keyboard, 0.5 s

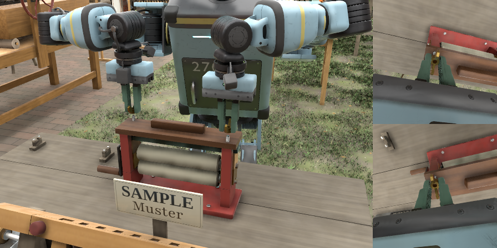R -146 347 925, 0 100 0, 95 0 -32, 16. L 91 346 791, 0 100 0, -95 0 32, 16. Base. Camera 581, -1 39 92, 100 1 0

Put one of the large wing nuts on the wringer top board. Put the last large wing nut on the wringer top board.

R> d1 f8 w2 x16 L> d1 f10 j1 x16
